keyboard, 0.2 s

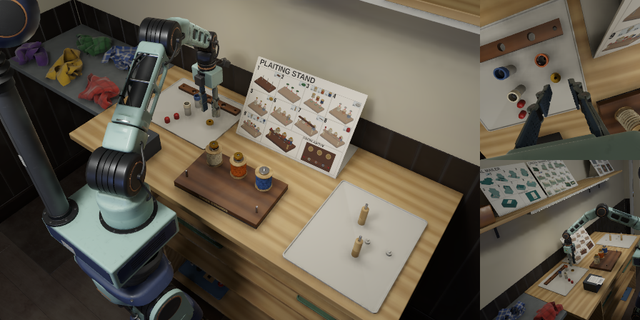R -124 1012 1293, 0 100 -1, 77 0 -63, 40. Base. Camera 1103, -1 71 71, 100 1 0

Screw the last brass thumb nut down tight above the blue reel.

> a4 f17 w8 q5
